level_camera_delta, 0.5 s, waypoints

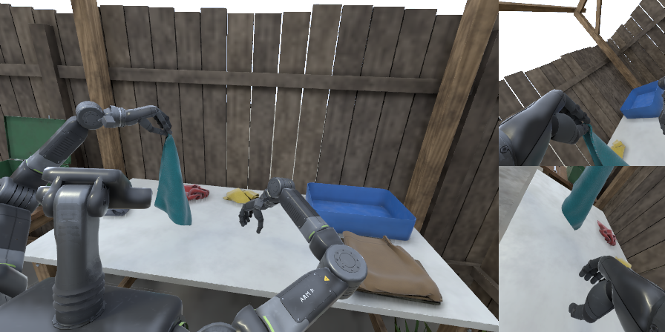R 27 525 743, -1 100 0, -78 0 62, 55, tips 15 12 124, 21 82 125, 4 83 125, -12 82 122, -28 83 109. L -278 175 787, 56 71 42, -57 71 -42, 0, tips 12 -39 124, 23 -49 125, 2 -51 126, -12 -47 121, -27 -49 110. Base. Camera 641, 1 35 94, 100 -4 0

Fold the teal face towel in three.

R496473502488502509497t500501500i500497500m500497500r500499500 L514502476509523503501t506474488i496518491m502509495r500500500l500500500 B500500500
